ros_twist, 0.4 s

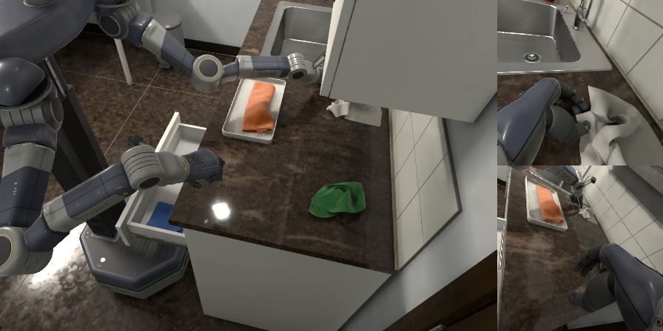R 459 -173 1052, 10 15 -98, 56 81 18, 34, tips 15 22 124, 24 72 125, 6 71 126, -10 40 66, -22 39 59. L 783 414 933, 75 -12 -65, -4 -99 14, 18, tips 15 -30 124, 24 -63 126, 6 -63 126, -10 -40 66, -21 -39 59. Base. Camera 658 -655 1761, -11 61 -79, 97 23 3

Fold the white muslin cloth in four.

right_twist: {linear: {x: 0.000, y: 0.000, z: 0.000}, angular: {x: 0.00, y: 0.00, z: 0.00}}
right_gripper: {position: 0.033}
right_thumb: {thumb_x: 0.000, thumb_y: 0.000, thumb_z: 0.000}
right_index: {index_x: 0.000, index_y: 0.000, index_z: 0.000}
right_middle: {middle_x: 0.000, middle_y: 0.000, middle_z: 0.000}
right_ring: {ring_x: 0.000, ring_y: 0.000, ring_z: 0.000}
right_little: {little_x: 0.000, little_y: 0.000, little_z: 0.000}
left_twist: {linear: {x: 0.000, y: -0.010, z: 0.000}, angular: {x: 0.00, y: 0.00, z: 0.00}}
left_gripper: {position: 0.008}
left_thumb: {thumb_x: -0.001, thumb_y: -0.007, thumb_z: -0.001}
left_index: {index_x: 0.000, index_y: 0.007, index_z: -0.003}
left_middle: {middle_x: 0.000, middle_y: 0.007, middle_z: -0.003}
left_ring: {ring_x: 0.000, ring_y: 0.000, ring_z: 0.002}
left_little: {little_x: 0.000, little_y: 0.000, little_z: 0.001}
cmd_vel: {linear: {x: 0.000, y: 0.000}, angular: {z: 0.000}}
